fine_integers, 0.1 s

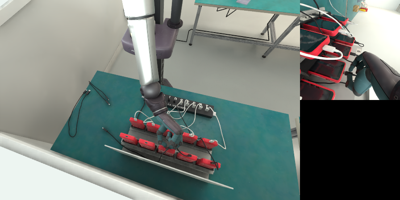R 600 271 206, 89 1 -46, 2 100 5, 2, tips 15 33 108, 18 56 110, 7 45 62, -10 44 56, -22 41 51. Base. Camera 678 256 754, -42 -18 -89, -28 96 -6
60021,27142,20600,493,20481,393,203,1532,3347,10771,1831,5552,10995,665,4547,6217,-981,4351,5565,-2175,4148,5087,0,0,0

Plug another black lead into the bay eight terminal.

60101,27017,20280,986,20528,594,0,1893,5249,9581,2281,3792,9745,666,4551,6212,-990,4371,5528,-2139,4149,5094,-5,7,0
